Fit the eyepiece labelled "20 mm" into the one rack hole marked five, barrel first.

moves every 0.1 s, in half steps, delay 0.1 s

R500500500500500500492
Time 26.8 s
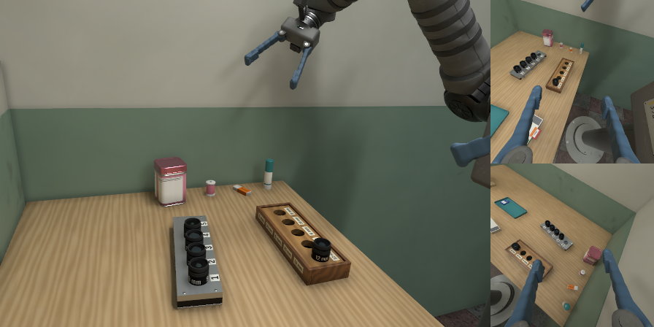C521 R513526485447566448416468544124e575463442 L590538382458563566584500554124e627560285

R497504492501500498500
R491512478502498496484
R481526453506498492500
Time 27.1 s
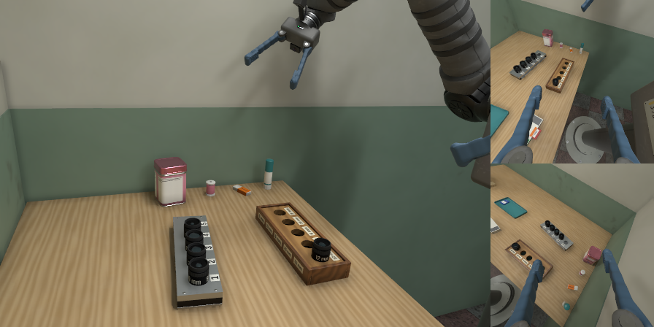C521 R513526485447567448416468544124e574464441 L590538382458563566584500554124e627560285

R471540428510496489477
R462550405512494486500
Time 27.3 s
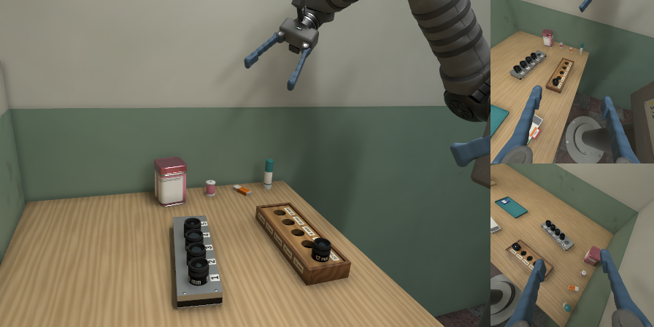C521 R512528481449569448415469543103e574466437 L590538382458563566584500554124e627560285

R457556394512494484500
R464548411512494486500e509534433
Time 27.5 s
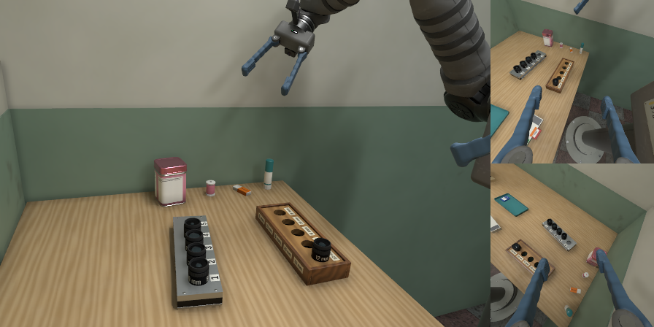C521 R508532473453572450413471541100e574470430 L590538381458563566584500554124e627560285

R477532442e520496472
Re532456511
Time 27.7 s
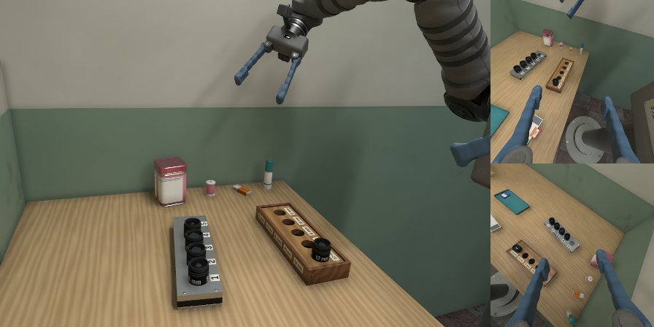C521 R505536466457576452411474538100e575472426 L590538381458563566584500554124e627560285

Re540434540
Re543428553
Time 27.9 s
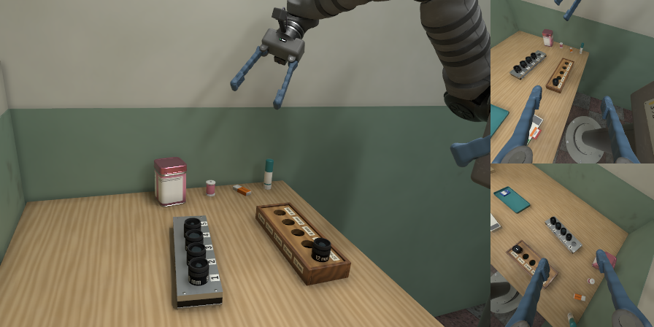C521 R505537464457577452411474538100e578467428 L590538382458563566584500554124e627560285

R500502496500500500492e544432555
R487518467504498496500e529464523
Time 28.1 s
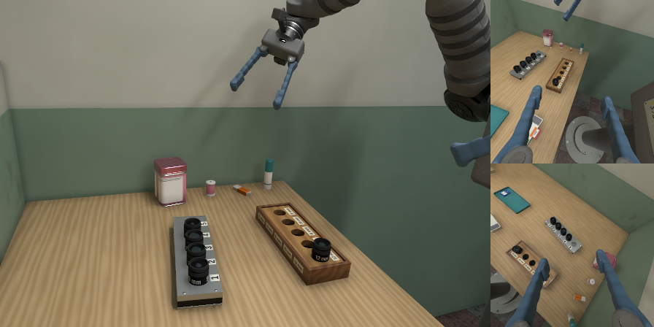C521 R505537464457577452411474538100e581461433 L590538381458563566584500554124e627560285

R473538433510496489484
R459554402514494485500
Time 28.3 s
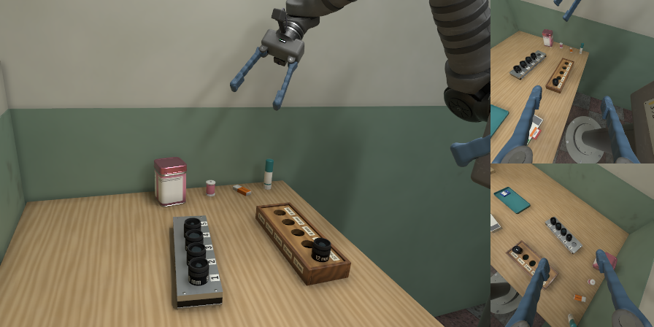C521 R504539462458577452411475537085e583460433 L590538382458563566584500554124e627560285

R455562388515494483491
R456566387515494483500
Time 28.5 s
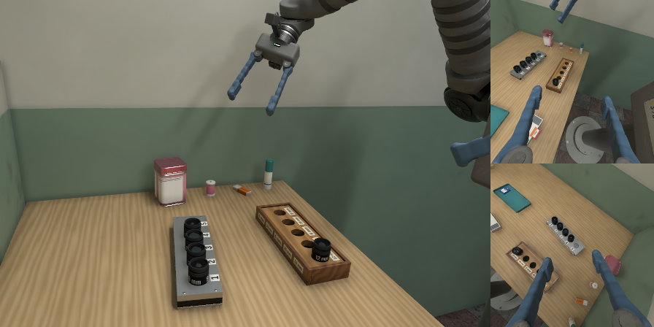C521 R500543453463581455409478535079e582464427 L590538381458563566584500554124e627560285

R456570387513494482492e484548452
R456572387513492482500e482542469
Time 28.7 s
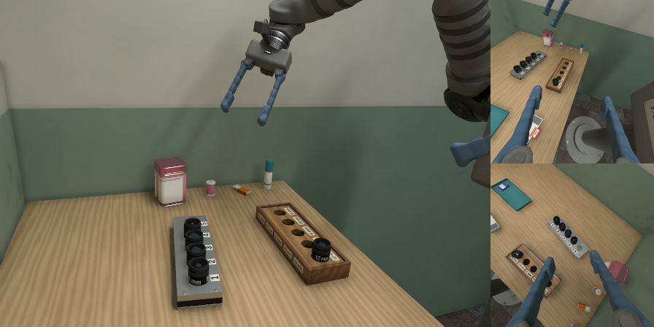C521 R497548444468585458407481532070e580468422 L590538382458563566584500554124e627560285

R455572388513494482492e477544475
R457572389515492483500e472558471
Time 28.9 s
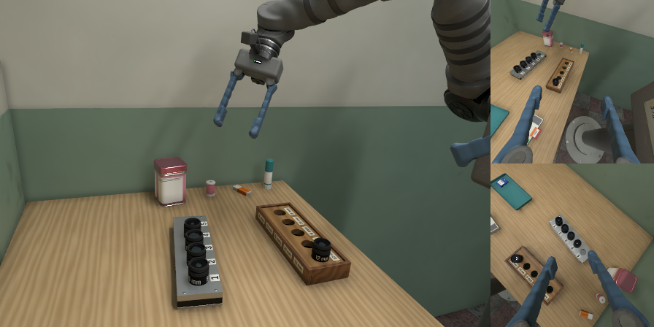C521 R493554435474588460406485529062e579472421 L590538382458563565584500554124e627559285

R457576389515494483497e468570466
R459580393514494485500
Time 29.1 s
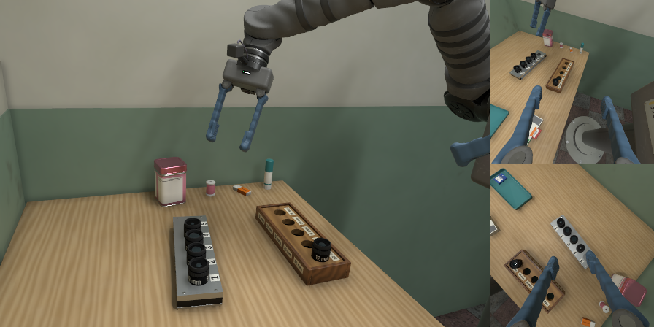C521 R490560426479591464404489527056e576477418 L590538381458563565584500554124e627559285

R460586396514494485500
R465590404512494484500
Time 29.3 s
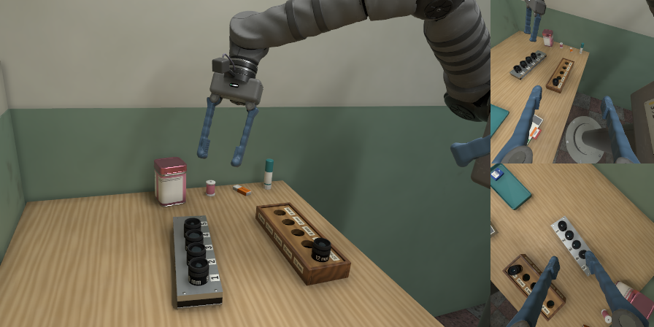C521 R486566418484593468403492525056e573484416 L590538381458563565584500554124e627559285

R467594412512494484500
R475586434510496489500
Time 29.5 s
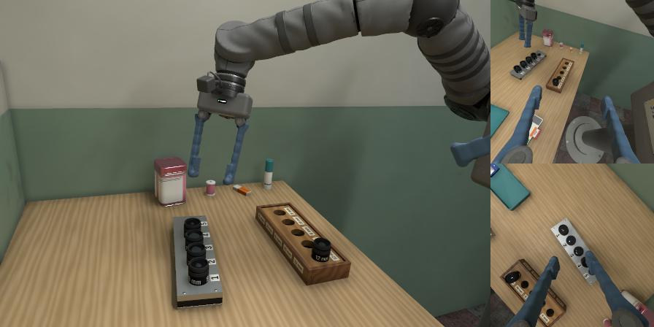C521 R483574410490595471403496523056e569492415 L590538381458563565584500554124e627559285

R483572454506496492500
R491550473
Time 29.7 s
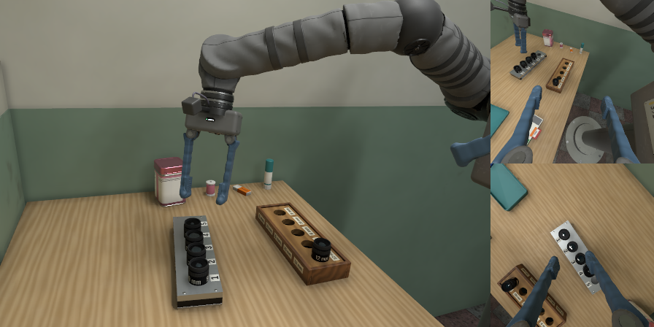C521 R481581404494596474402499521056e566498415 L590538381458563565584500554124e627559285

R495532487
R498518495
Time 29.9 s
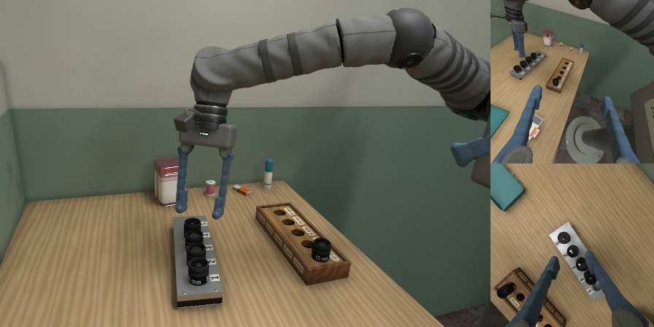C521 R481585402495597475402500521056e565501415 L590538382458563566584500554124e627560285

hold
hold
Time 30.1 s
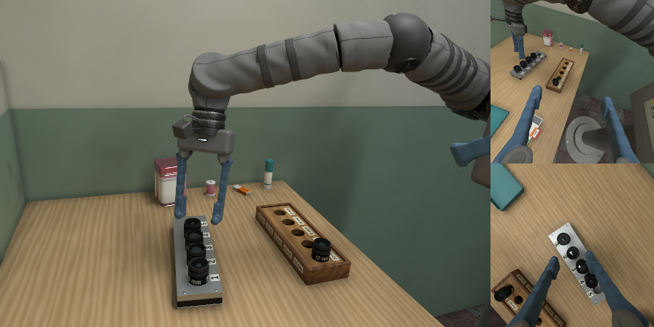C521 R481586402495597475402500521056e565501415 L590538381458563566584500554124e627560285

hold
hold
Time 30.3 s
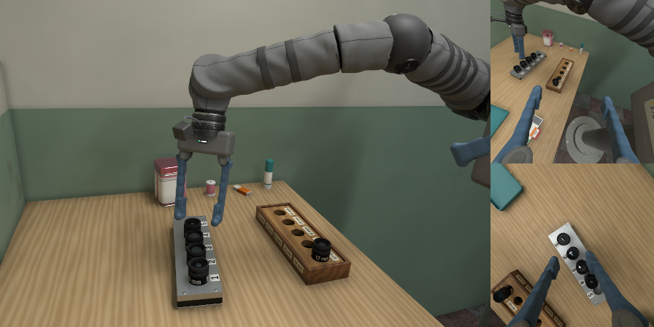C521 R481587402495597474402500521056e565501415 L590538381458563566584500554124e627560285

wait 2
R499514497
R498532495
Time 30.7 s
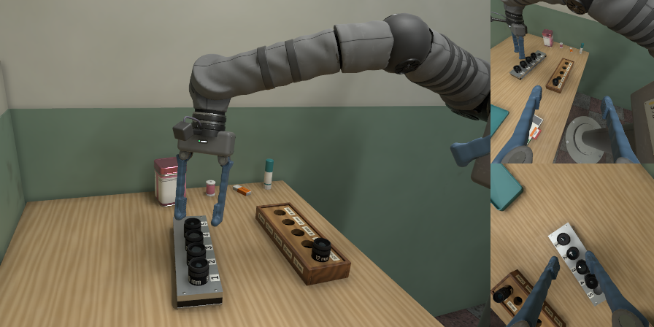C521 R481587402495597474402500521056e565502415 L590538381458563566584500554124e627560285

R497556492
R497570492e488538501
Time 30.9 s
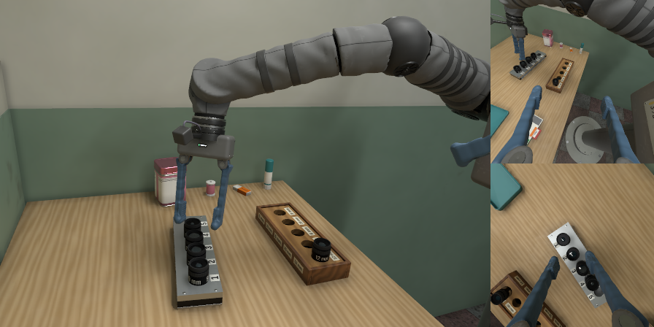C521 R480590401495597474402500521056e564504415 L590538381458563566584500554124e627560285

R497574492
R497566492
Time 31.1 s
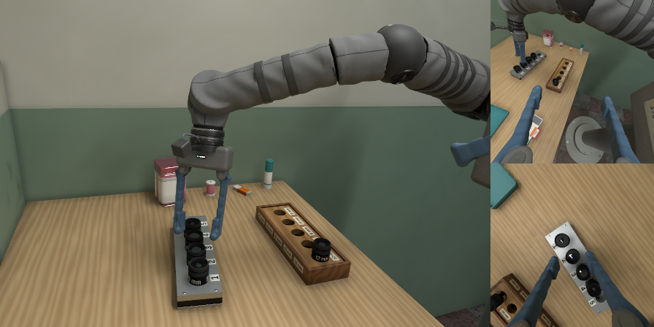C521 R480597400495597474402500521056e563507415 L590538381458563566584500554124e627560285

R499550493
R500534496
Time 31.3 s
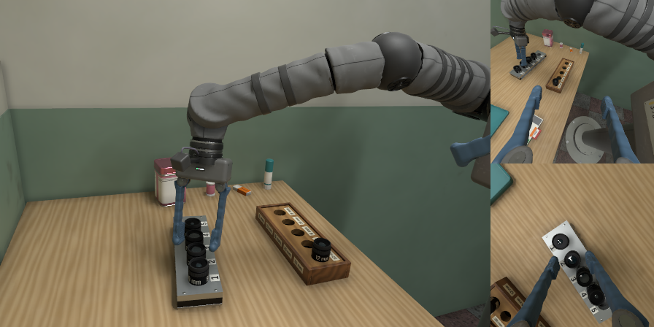C521 R480601400495597474402500521056e562510415 L590538381458563566584500554124e627560285

hold
hold
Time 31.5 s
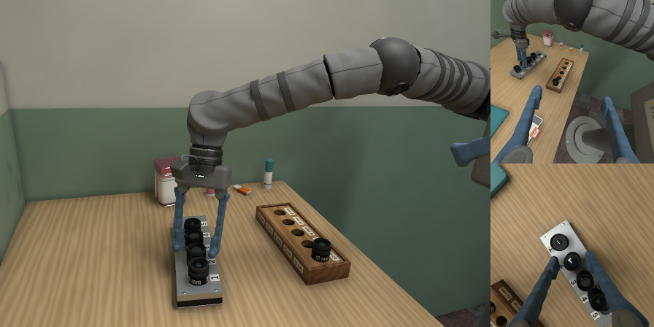C521 R480603399495597474402500521056e562512415 L590538382458563566584500554124e627560285

hold
R500502500500500500460
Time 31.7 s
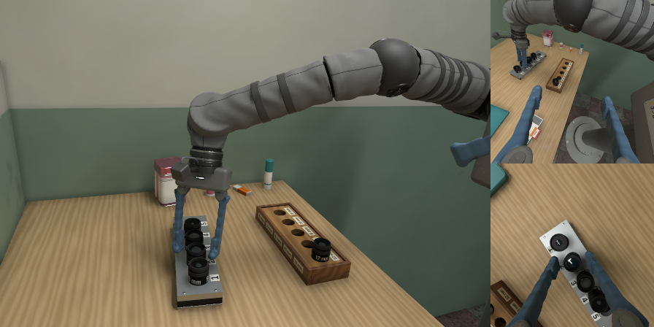C521 R480604399495597474402500521056e562512415 L590538381458563566584500554124e627560285

R500500500500500500460
R500500500500500500460
R500500500500500500460
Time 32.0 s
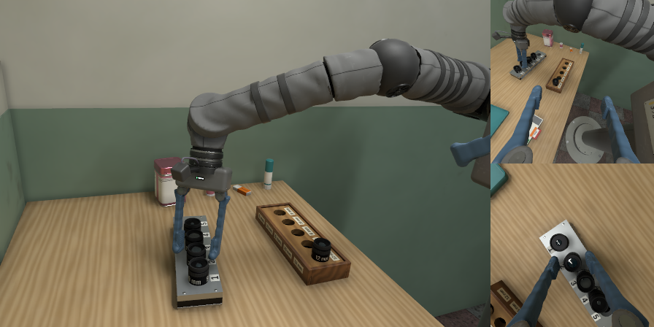C521 R480604399495597474402500521043e562512415 L590538381458563566584500554124e627560285

R500500500500500500490
R500500500500500500490
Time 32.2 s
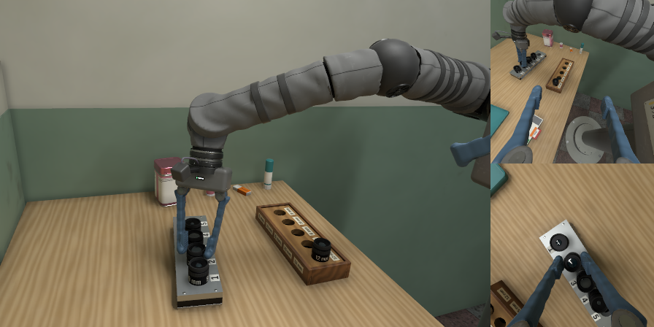C521 R480604399495597474402500521036e562512415 L590538381458563566584500554124e627560285

R500500500500500500490
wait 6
R500484500
R500466500
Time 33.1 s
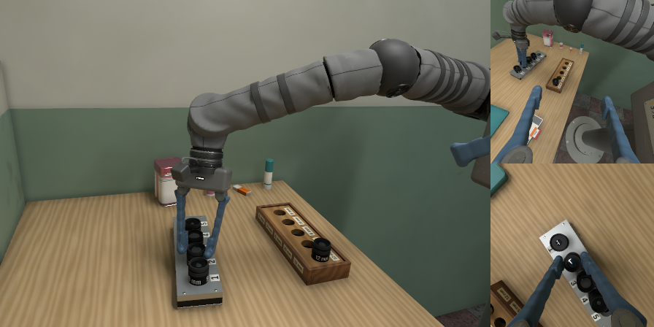C521 R480603399495597474402500521036e562512415 L590538381458563566584500554124e627560285

R498446499
R498432504
